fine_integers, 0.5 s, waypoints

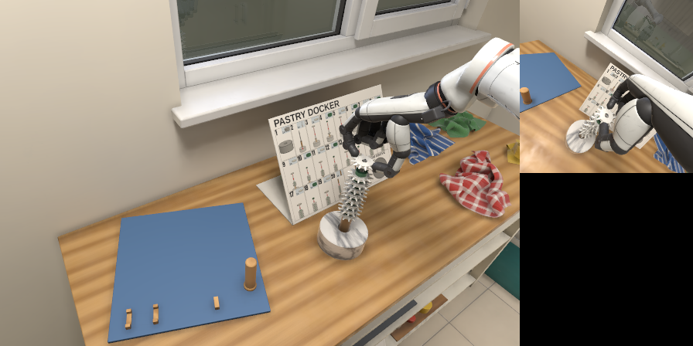R 628 -230 268, -1 10 -99, 95 31 2, 23, tips 23 36 155, 24 97 157, 10 63 94, -14 59 84, -31 58 76. Base. Camera 165 193 725, 71 -28 -65, -33 -94 4
62785,-23033,26818,-18042,-24894,-1173,2296,2308,3561,15487,2369,9683,15683,953,6291,9400,-1407,5930,8370,-3057,5755,7583,0,0,0

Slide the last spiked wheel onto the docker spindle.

62753,-23059,25572,-18041,-24891,-1176,840,2349,3945,15386,2397,9313,15565,955,6290,9412,-1423,5949,8338,-3006,5787,7586,-15,-21,0
